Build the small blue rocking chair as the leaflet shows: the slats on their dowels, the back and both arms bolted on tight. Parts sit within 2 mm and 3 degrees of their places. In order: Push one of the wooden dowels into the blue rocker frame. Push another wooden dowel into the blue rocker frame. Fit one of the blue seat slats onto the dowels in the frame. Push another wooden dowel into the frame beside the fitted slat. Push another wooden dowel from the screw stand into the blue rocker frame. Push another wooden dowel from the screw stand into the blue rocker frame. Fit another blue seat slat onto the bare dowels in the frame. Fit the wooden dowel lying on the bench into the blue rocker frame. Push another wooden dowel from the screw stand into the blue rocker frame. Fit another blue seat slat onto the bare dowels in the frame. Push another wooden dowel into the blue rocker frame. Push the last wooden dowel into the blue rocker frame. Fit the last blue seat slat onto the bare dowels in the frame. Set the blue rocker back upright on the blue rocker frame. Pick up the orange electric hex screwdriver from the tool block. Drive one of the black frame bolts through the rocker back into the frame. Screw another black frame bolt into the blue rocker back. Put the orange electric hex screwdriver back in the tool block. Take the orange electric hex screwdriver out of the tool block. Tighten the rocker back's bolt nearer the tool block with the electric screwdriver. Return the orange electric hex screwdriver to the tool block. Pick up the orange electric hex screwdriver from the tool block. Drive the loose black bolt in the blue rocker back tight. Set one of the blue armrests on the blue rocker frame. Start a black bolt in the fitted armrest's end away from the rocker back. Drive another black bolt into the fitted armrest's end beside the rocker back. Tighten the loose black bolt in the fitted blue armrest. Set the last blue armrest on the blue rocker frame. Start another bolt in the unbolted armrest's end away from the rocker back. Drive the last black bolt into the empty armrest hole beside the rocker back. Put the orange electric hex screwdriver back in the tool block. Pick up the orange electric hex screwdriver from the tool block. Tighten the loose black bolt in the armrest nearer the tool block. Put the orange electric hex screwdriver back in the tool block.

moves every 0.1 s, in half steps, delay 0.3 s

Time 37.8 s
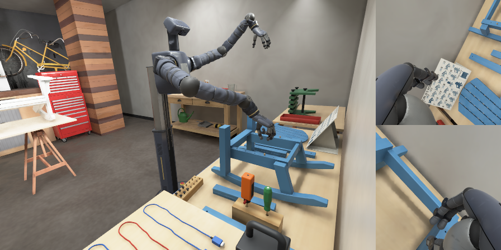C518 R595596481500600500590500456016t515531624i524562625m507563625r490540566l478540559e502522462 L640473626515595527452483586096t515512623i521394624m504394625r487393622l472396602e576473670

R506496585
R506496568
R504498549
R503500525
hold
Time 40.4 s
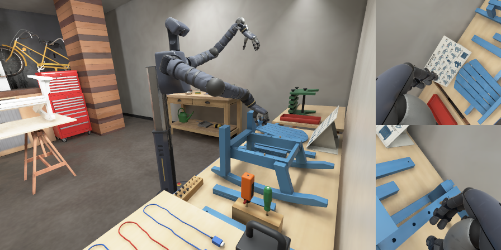C518 R611595530500600500596499472016t515531624i524562625m507563625r490540566l478540559e534526479 L632472654511595528438484577096t515512623i521394624m504394625r487393622l472396602e564473687

B556500500
B553500500
B546500500
R492496497 B535500500
B521500500
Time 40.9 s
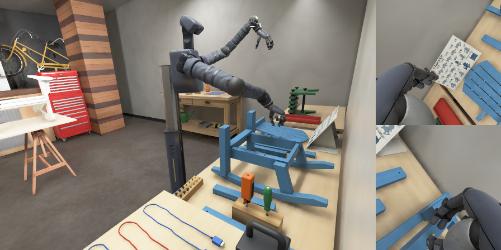C518 R639596524500600500596500472016t515531624i524562625m507563625r490540566l478540559e560526474 L662474648510595528438483577096t515512623i521394624m504394625r487393622l472396602e590473681

L489496506
B500500496
B499500489
B500500480
B500500473
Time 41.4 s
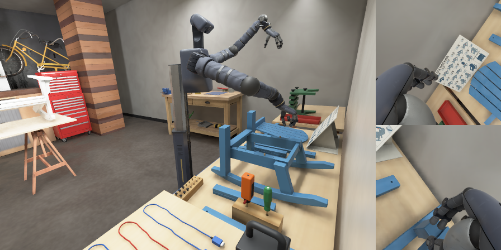C518 R648596521500600500596500472016t515531624i524562625m507563625r490540566l478540559e569526472 L671473646510595529439483577096t515512623i521394624m504394625r487393622l472396602e600473679

L508504492 B500500467
R501502496 B500500461
L496498499 B500500455
L494496500 B500500449
B500500444
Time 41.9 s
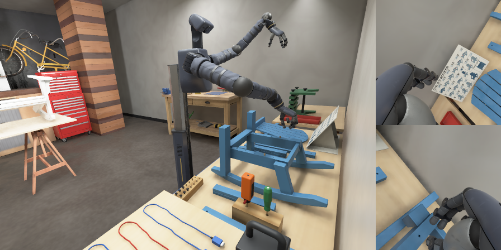C518 R641596507500600500592500462016t515531624i524562625m507563625r490540566l478540559e558526466 L677473628513595527447483583096t515512623i521394624m504394625r487393622l472396602e610473669

B500500439
R500502497 B500500434
L500500497 B500500429
B500500426
B500500422
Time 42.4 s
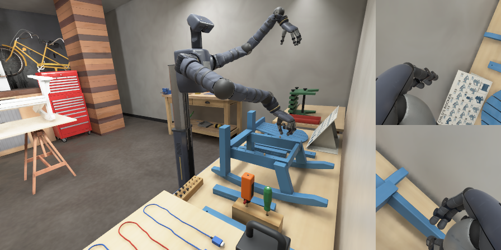C518 R622596480500600500582500443016t515531624i524562625m507563625r490540566l478540559e532526457 L682473591518595524466483592096t515512623i521394624m504394625r487393622l472396602e626473645

B500500419
R499500499 L499498499500502500500 B500500417
B500500416
B500500414
B500500413
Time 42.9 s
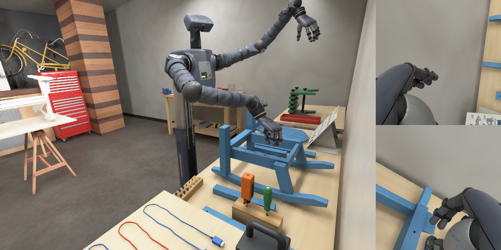C518 R588596451500600500563500422016t515531624i524562625m507563625r490540566l478540559e495526455 L677473540524595518494483598096t515512623i521394624m504394625r487393622l472396602e639473608

B500500413
B500500413
L499500501 B500500414
B500500416
B500500418
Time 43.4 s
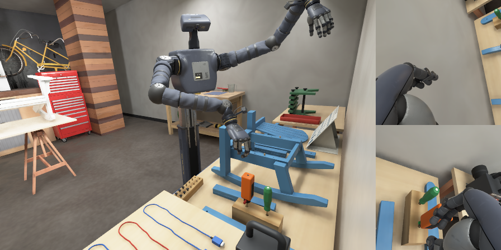C518 R543596432500600500535500406016t515531624i524562625m507563625r490540566l478540559e456526465 L656473488529595509526483595096t515512623i521394624m504394625r487393622l472396602e641473564

B500500421
B500500424
B500500428
R501498501 B500500432
B500500437
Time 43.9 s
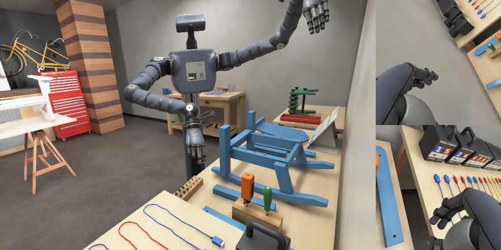C518 R497596428500600500506500400016t515531624i524562625m507563625r490540566l478540559e424526486 L621473449530595500553483583096t515512623i521394624m504394625r487393622l472396602e630473526

L503500503 B500500442
B500500448
B500500454
B500500459
R503500500 B500500465
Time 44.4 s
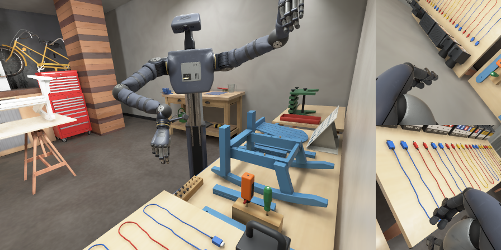C518 R463596435500600500483500401016t515531624i524562625m507563625r490540566l478540559e404526507 L588473426529595493570483569096t515512623i521394624m504394625r487393622l472396602e614473500

L503500500 B500500472
L504500501 B500500479
B500500486
R503500500 L504500501500498500500 B500500493
hold
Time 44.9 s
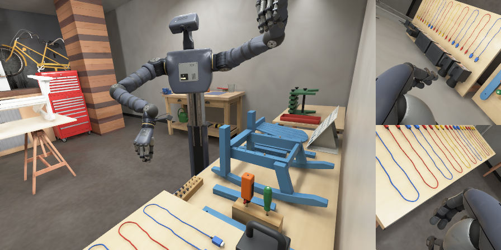C518 R446596441500600500471500404016t515531624i524562625m507563625r490540566l478540559e396526520 L569473418529595490578483560096t515512623i521394624m504394625r487393622l472396602e603473487

hold
hold
hold
hold
hold
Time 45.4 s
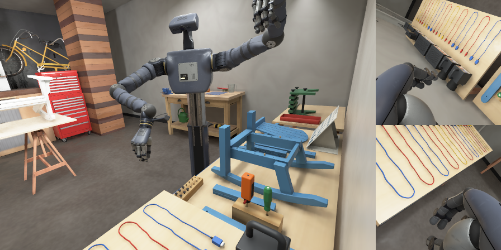C518 R444596442500600500470500405016t515531624i524562625m507563625r490540566l478540559e396527521 L568473417528595490578483560096t515512623i521394624m504394625r487393622l472396602e602473486

Li501500500r500511501l500502501
Li502500500m501500500r500542494l502524507
Lm502500500r502564467l506554496
Li502500500r503552447l507562468
Lr502525453l504539454
Ll502513465
Lr500500493l501500485
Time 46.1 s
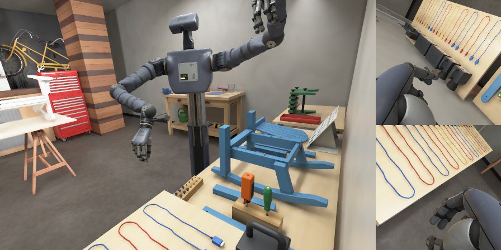C518 R444596442500600500470500405016t515531624i524562625m507563625r490540566l478540559e396527521 L568473417528595490578483560096t515512623i523394624m506394625r489456592l477449599e602473486

Lt500499500i500501500m500501500r500500497l501500493
L499518501t500491501i500512501m500509500
L497546506500498503500t500489501i500515501m500512500
L496576510501496504500t500485501i500513500m500512500
L494596511500494506500t500487500i500505500m500512500
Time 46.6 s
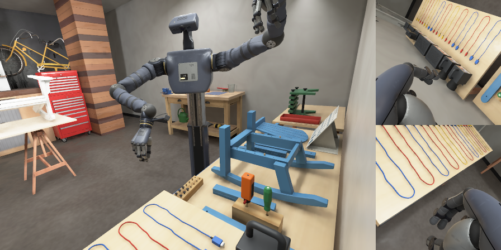C518 R444596442500600500470500405016t515531624i524562625m507563625r490540566l478540559e396527521 L568474417529595490578483560096t515510623i524398625m506396625r490460566l479461560e603474486

L493610513501494507500t500494500i500505500m500505500
L492614514501494507500t500496500m500505500e545556531
L492612514501494507500t500496500i500502500m500501500e541546532
L490612516501494507500t500489500i500503500m500504500r500499498l500499499e537544534
L489612517501494507500t500497500i500502500m500502500r500499500l500499500e533540535
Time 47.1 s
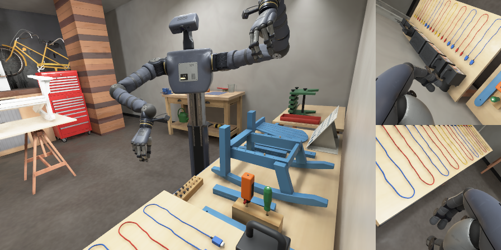C518 R444596441500600500470500405016t515531624i524562625m507563625r490540566l478540559e396526521 L566499420524597492576486564067t515494624i524413625m506411625r490460566l479461559e614489492

L489612517500494506500t500502500i500501500e528538534
L489610517499494507500i500499500r500500501l500500501e524528530
L487612518500494508500
L484610521501494507500
L484608524500496506500
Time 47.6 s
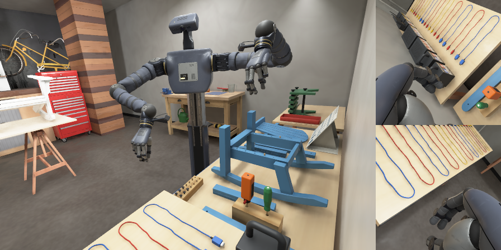C518 R444596441500600500470500405016t515531624i524562625m507563625r490540566l478540559e396527521 L563529424519598493573490568062t515491624i524415625m506414625r490459566l478460559e622499501

L484610524500496506500
L483610525501494507500
L482610524501494507500
L482610524499494507500
L483610525500494506500
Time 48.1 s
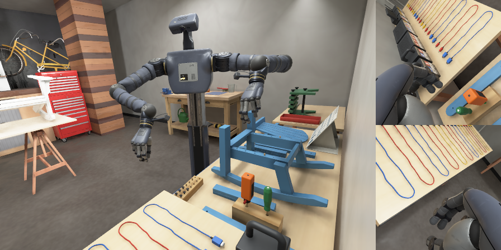C518 R444596442500600500470500405016t515531624i524562625m507563625r490540566l478540559e396527521 L558559430514599495570494571063t515492624i524414625m506414625r490460566l478461560e625506506

L483608525500494506500
L483610525500494506500e489534497
L483610525501494507500
L483610525501494507500
L483610525500494506500
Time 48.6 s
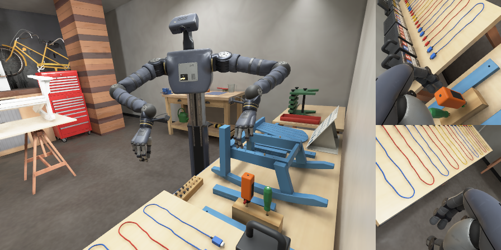C518 R444596442500600500470500405016t515531624i524562625m507563625r490540566l478540559e396527521 L554588437509600496566497575063t515492624i524414625m506414625r490460566l478461560e624515506

L483608525499494507500
L483608525499494507500
L483608525500494506500
L483606523500494506500
L486592520500494506500
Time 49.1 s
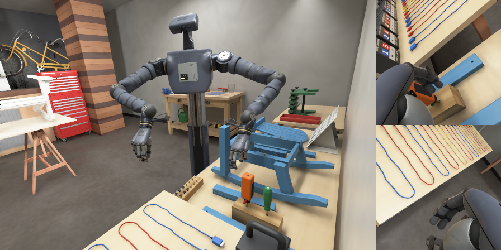C518 R444596442500600500470500405016t515531624i524562625m507563625r490540566l478540559e396527521 L549618444502600497562501579063t515492624i524414625m506414625r490460566l478461560e618530507

L489570517
L494542511499498501500
hold
L500502500
hold
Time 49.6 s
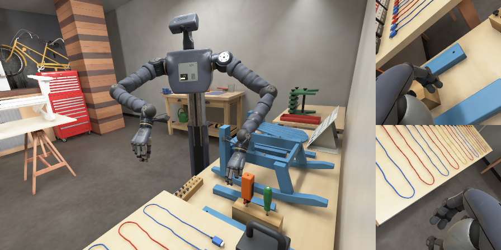C518 R444596442500600500470500405016t515531624i524562625m507563625r490540566l478540559e396527521 L545639449499600497559503581063t515492624i524414625m506414625r490460566l478461560e610545511

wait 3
L499498499
hold
hold
L503502497
L517514489
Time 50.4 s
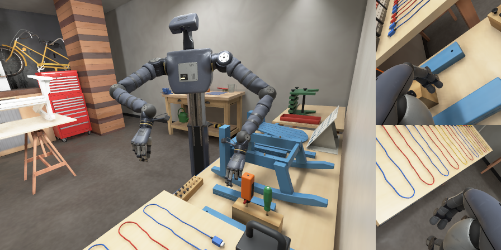C518 R444596442500600500470500405016t515531624i524562625m507563625r490540566l478540559e396527521 L545639449498600497558503581063t515492624i524414625m506414625r490460566l478461560e610545511

L534528477
L545538469
L545542469
L531540477
L514534489
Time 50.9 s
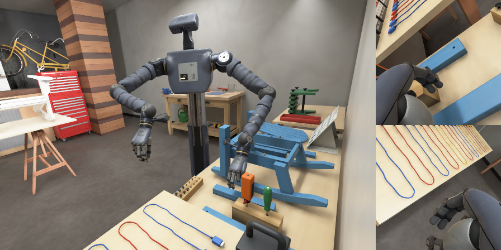C518 R444596442500600500470500405016t515531624i524562625m507563625r490540566l478540559e396527521 L550643445498600497559503581063t515492624i524414625m506414625r490460566l478461560e608544508

L504528496
L500524500
L500524503
L501524501
L500516500
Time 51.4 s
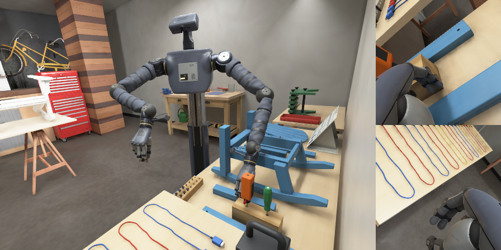C518 R444596442500600500470500405016t515531624i524562625m507563625r490540566l478540559e396527521 L556652441498600497559503581063t515492624i524414625m506414625r490460566l478461560e602546504

hold
hold
L500500500m501500500
hold
hold
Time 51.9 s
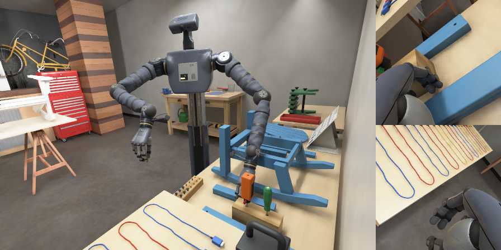C518 R444596442500600500470500405016t515531624i524562625m507563625r490540566l478540559e396527521 L555656441498600497558504581063t515492624i524414625m506414625r490460566l478461560e600548504

L500502500
L499502501m500499500
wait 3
Lt500495500i500505500m500505500
hold
Lt500495500i500505500m500505500
Lt500496500i500505500m500505500
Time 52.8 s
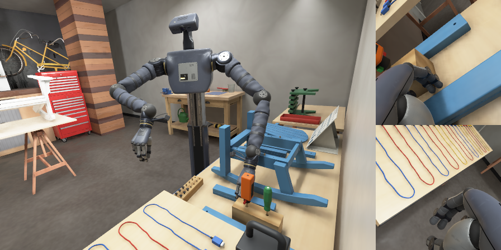C518 R444596442500600500470500405016t515531624i524562625m507563625r490540566l478540559e396527521 L556657441498600497558504581063t515492624i524414625m506414625r490460566l478461560e600548504

Lt500496500i500505500m500505500
Lt500496500i500505500m500505500
Lt500496500i500505500m500505500
Lt500496500i500505500m500505500
Lt500501500i500502500m500501500
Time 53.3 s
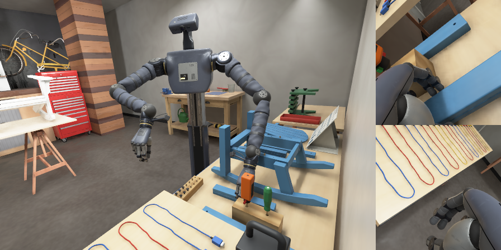C518 R444596442500600500470500405016t515531624i524562625m507563625r490540566l478540559e396527521 L555657441498600497558503581048t515485624i524422625m506422625r490460566l478461560e599548504

Lt500492499i500503500m500503499r500500499l501500499
Lt501483497i499506499m500506498r500500497l501500497
Lt502476495i499509498m500510497
Lt502478496i499510498r500500497
L500500500t502478495i499512497m499512496r500500497l501500498
Ll501500498
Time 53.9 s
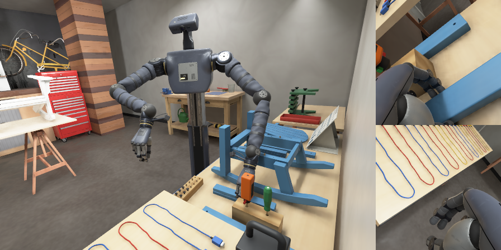C518 R444596442500600500470500405016t515531624i524562625m507563625r490540566l478540559e396527521 L555657441498600497558503581042t515482624i524426626m506426625r490460564l479461558e599548504

Li499512498m499512497r500500497l500500498
Lr500500497l500500498
L500486500
L499462499t501478495r500499497l500499498
L494434494500498500500
L486410489501496501500
